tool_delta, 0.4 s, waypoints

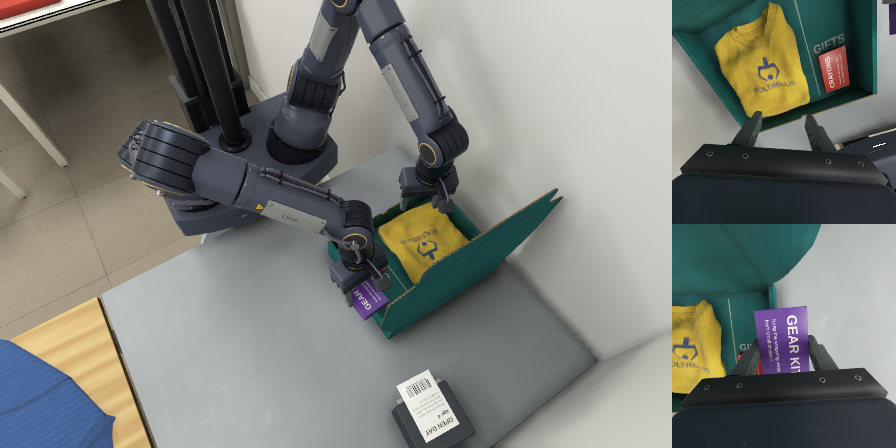R 60 860 342, 12 98 -17, -81 0 -58, 64. L 192 802 532, -1 100 8, -100 0 -9, 62. Base. Camera 985, 0 86 51, 100 0 0

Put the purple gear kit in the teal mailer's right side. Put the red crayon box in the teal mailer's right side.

R515418531498500509495 L480474492501509526497 B500500500
